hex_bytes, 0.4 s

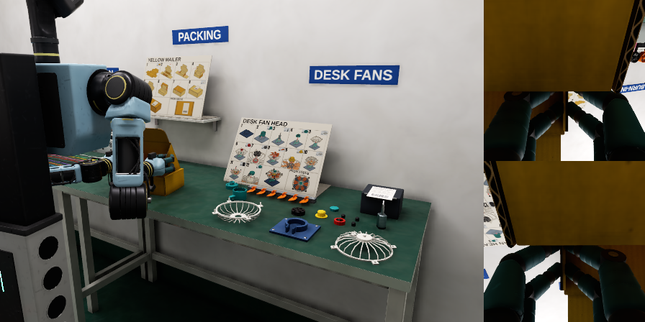R -282 329 1330, 40 0 92, -92 -3 39, 0, tips 18 -8 129, 19 5 129, -19 5 130, -19 -7 131. L -469 332 1396, 27 -1 96, -96 3 27, 0, tips 18 8 130, 19 -5 130, -19 -5 130, -19 7 131. Base. Camera 455, 0 24 97, 100 0 0

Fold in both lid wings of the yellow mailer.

8348007E07F776C809FFF8008008008008008008008008008008008008347FF7DD80D7537F9FFF800800800800800800800800800800800800800800800
